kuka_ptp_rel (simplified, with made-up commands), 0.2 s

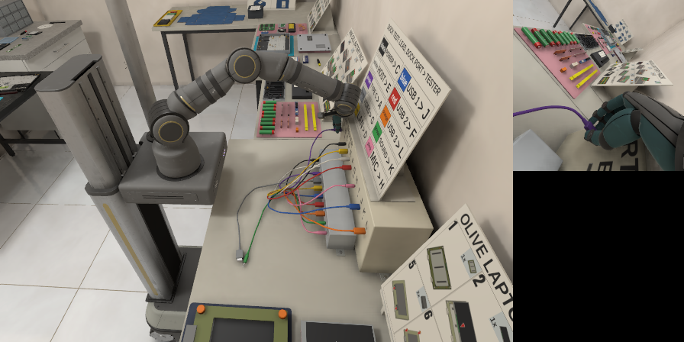R joints -25 55 -23 65 64 64 -109, 571 221 137, 9 3 -100, 1 100 3, 7, tips 14 29 105, 20 50 105, 4 49 105. Torso joints 586. Base. Camera 389 -711 776, -9 74 -67, 100 8 -5

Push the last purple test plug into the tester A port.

PTP_REL {A1 0.19, A2 0.29, A3 0.15, A4 -0.39, A5 -0.11, A6 -0.02, A7 -0.99}
GRIP(0.0)
SET_thumb({thumb_x 0.0, thumb_y 5.5, thumb_z -2.9})
SET_index({index_x -0.2, index_y -2.5, index_z -1.1})
SET_middle({middle_x 0.1, middle_y -2.1, middle_z -1.0})
